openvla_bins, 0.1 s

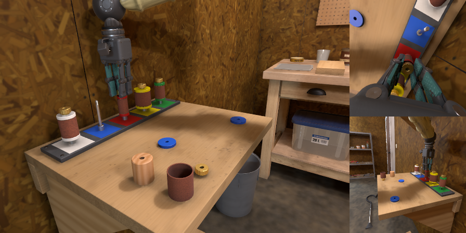R -166 -83 690, 4 93 37, -89 -14 44, 25. Base. Camera 1165, -4 -93 -37

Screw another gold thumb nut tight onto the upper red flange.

128 128 128 130 165 143 39 128 128 128
